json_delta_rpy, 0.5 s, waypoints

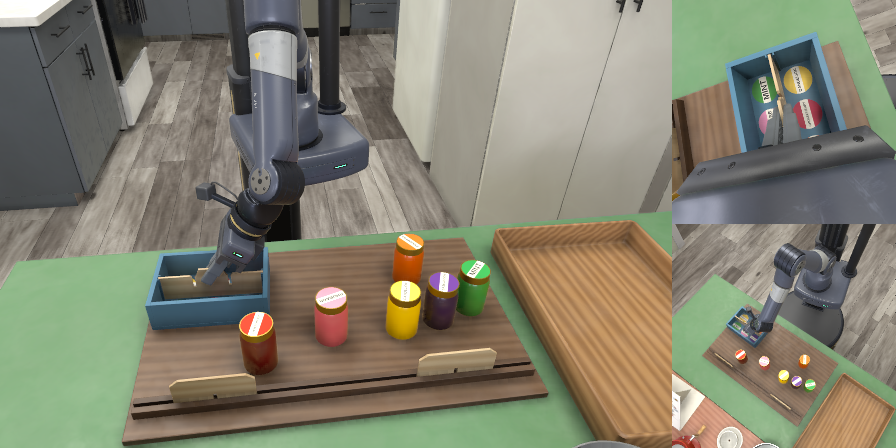R 432 -266 69, -16 -55 -82, -96 28 0, 3. Base. Camera 1136 -314 662, -75 31 -58, 38 93 0

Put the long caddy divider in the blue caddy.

{"arm": {"position": {"x": -0.2, "y": -0.3, "z": 0.5}, "rotation": {"roll": -0.1, "pitch": 0.0, "yaw": 0.0}, "grip": 0.25}}
